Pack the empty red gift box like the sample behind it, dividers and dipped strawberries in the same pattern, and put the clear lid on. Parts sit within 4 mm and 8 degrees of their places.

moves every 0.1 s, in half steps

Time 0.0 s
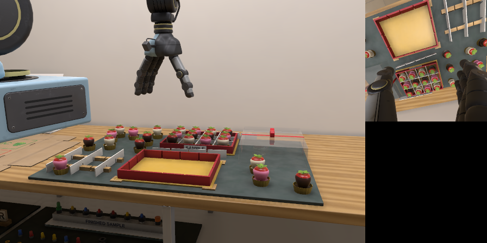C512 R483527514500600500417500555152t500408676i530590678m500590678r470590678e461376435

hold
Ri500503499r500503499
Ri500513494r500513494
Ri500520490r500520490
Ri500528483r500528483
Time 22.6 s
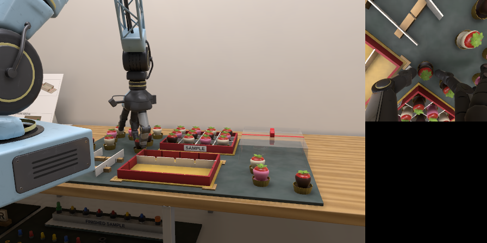C512 R458572528498600503456496590042t500466676i530624657m500531678r470624657e455410457

R500506500t500505500m500494500
Rt500505500m500494500
Rt500505500m500494500
Rt500502499i500499501m500496498r500499501
Rt500504498i500495505m500493497r500495505
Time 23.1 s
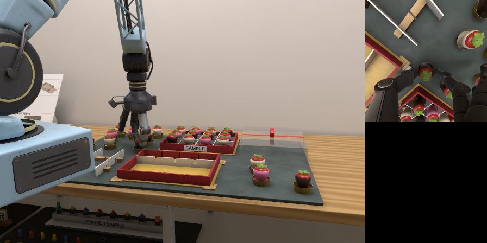C512 R458572528498600503456496590034t500469676i530624657m500526679r470624657e455410457

Ri500493506r500493506
Rt500506499i500493506m500492498r500493506
R500494498i500492506r500492506
R505474495500498500500i500492506r500492506
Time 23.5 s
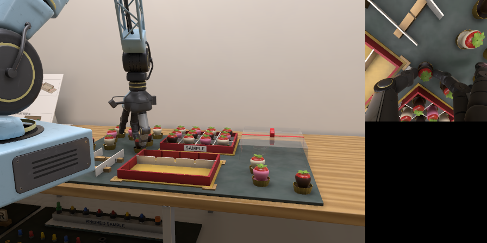C512 R458572528498600503456496590032t500470676i530617664m500525678r470616664e455410457

R512452485500496500500i500492505r500492505
R533444464500492500500i500494504r500494504
R553450442500488500500i500495503r500495503
R567464426500486500500i500494503r500494503
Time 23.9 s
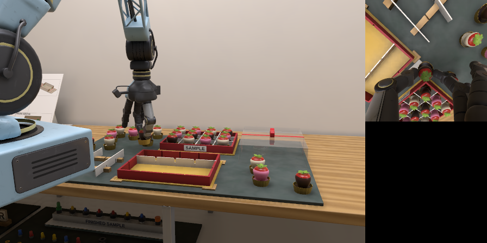C512 R465562521499600504451496587032t500470676i530608669m500525678r470608669e456403446

R572476420498486502500
R574488418498486502500
R574494418498486500500
R573498416500484500500
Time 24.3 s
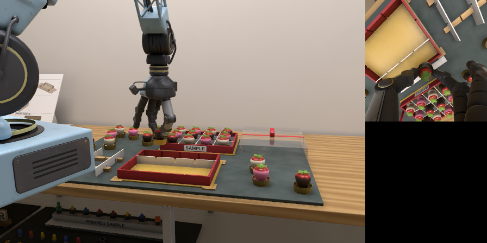C512 R480558503498600503441496581032t500470676i530603672m500525678r470603672e463399432

R572498418500484500500
R576500419498486500500
R574500418498486500500
R572500420500486500500
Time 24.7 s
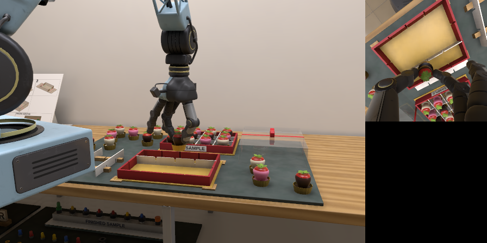C512 R496558486497600503432496574032t500470676i530603672m500525678r470603672e469397420

R572500418500486500500
R574502418498486500500
R574502418498486500500
R574506418498484500500
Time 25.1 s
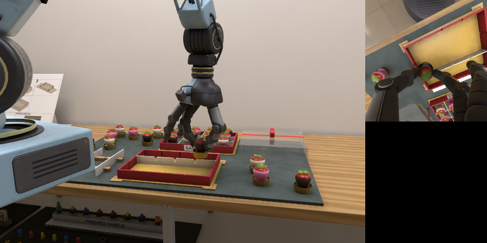C512 R511558468497600502425496566032t500470676i530603672m500525678r470603672e475397408

R572512418500484500500
R568524424500486500500
R561532433498488498500
R542538455498492498500
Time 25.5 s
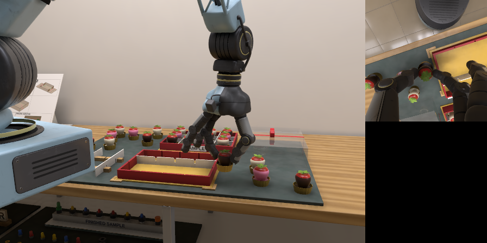C512 R526563451496600502418496557032t500470676i530603672m500525678r470603672e484401399

R521538478
R505526495
hold
hold
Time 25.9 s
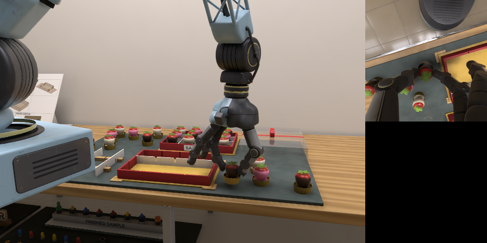C512 R529569448497600502417496556032t500470676i530603672m500525678r470603672e488404399

R500498500500498500500
hold
hold
R500508502
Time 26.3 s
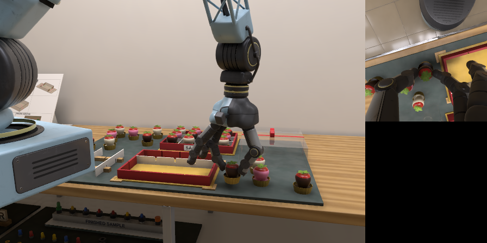C512 R529568448497600501417496555032t500470676i530603672m500525678r470603672e488404399

R500518502
R500518500
R498512498
hold
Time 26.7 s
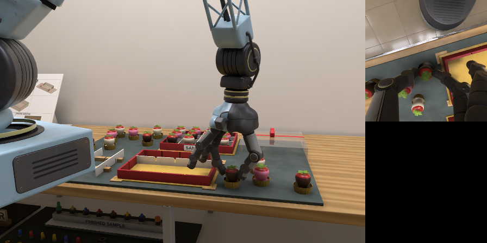C512 R529572448497600501417496555032t500470676i530603672m500525678r470603672e490405400

R500502500
hold
hold
R500500500t500504499m500495499
R500502500t500501500m500498500
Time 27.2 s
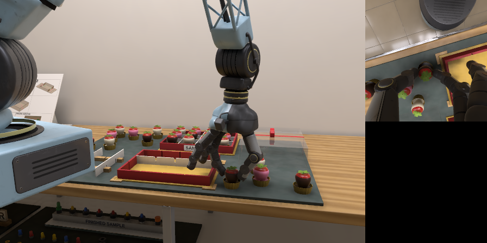C512 R529572448497600501417496555032t500470676i530603672m500525678r470603672e490405401

Rt500499500m500501500
hold
Rt500499500
R500496500t500499500m500501500
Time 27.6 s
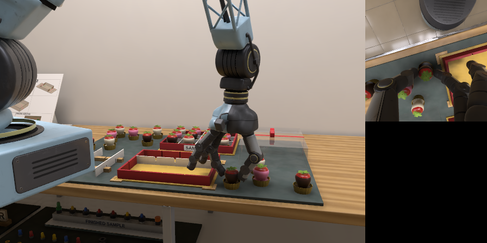C512 R529572448497600501417496555035t500469676i530603672m500527678r470603672e491406401

R500480500t500496500m500503500
R500462504t500493500i500507496m500507500r500507496
R496444518502496502500t500495500i500513492m500506500r500513492
R493440537503492504500t500498500i500514491r500514491
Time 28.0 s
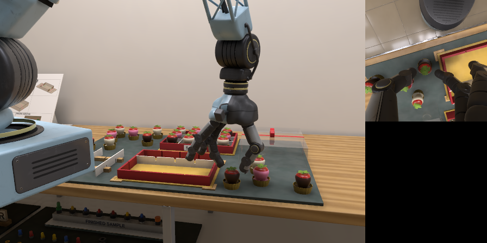C512 R528565450496600502416496554046t500464676i530609668m500533678r470609668e486402398

R490454563505488507500i500512491m500501500r500513491
R485476587505486509500i500509493r500509493
R482494601505484511500i500507495r500506495
R482504603505484511500
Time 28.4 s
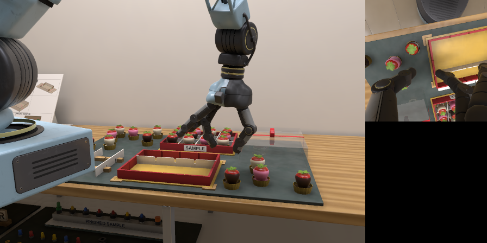C512 R525558467490599505412489545047t500464676i530623658m500534678r470622660e488404401

R482508603505484509500r500504497
R484510603505484509500i500500499
R482514603505484509500i500502498r500502498
R482518599505484509500i500503497
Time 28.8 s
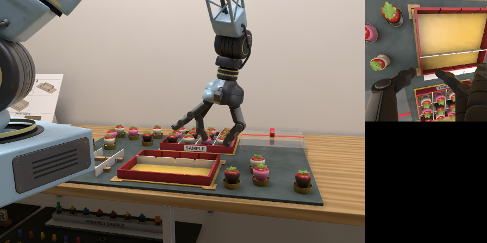C512 R522561489483598506408482534047t500464676i530621660m500534678r470625657e496412410

R483530591505486509500i500503497
R487542577505488509500i500504496
R492546549503490506500i500505496
R497540524
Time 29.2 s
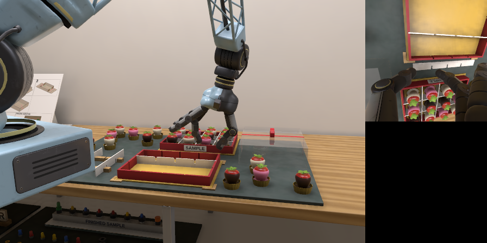C512 R519568505476597506406475525047t500464676i530622659m500534678r470625657e505424420

R499524508502498500500i500503497
hold
hold
hold
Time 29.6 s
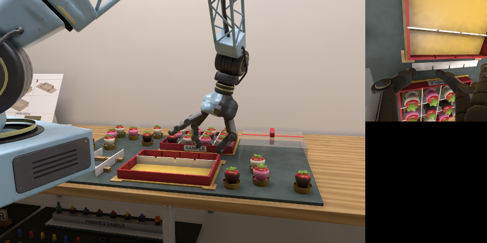C512 R519572506476597506406475524047t500464676i530625657m500534678r470625657e507427421

hold
R502512498
R502522498
R502522498
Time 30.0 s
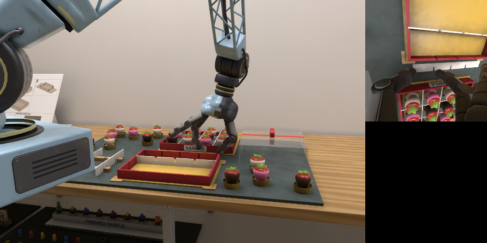C512 R519574506476597506406475524047t500464676i530625657m500534678r470625657e508428422

R500514500
R494506501500500498500
R487502505
R481500504
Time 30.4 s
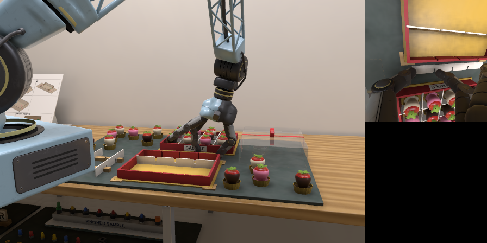C512 R518576506477597506406476524047t500464676i530625657m500534678r470625657e507428423

R481500504
R483500504
R483500504t500501500
R481500504
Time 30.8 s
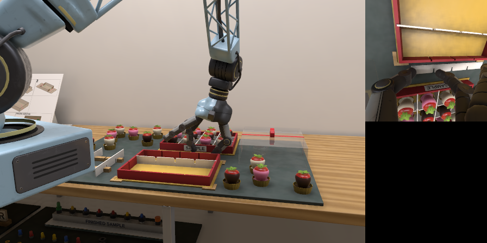C512 R514576507477597506406476524047t500464676i530625657m500534678r470625657e506427424

R483500504t500501499
R490500503t500501499
hold
hold
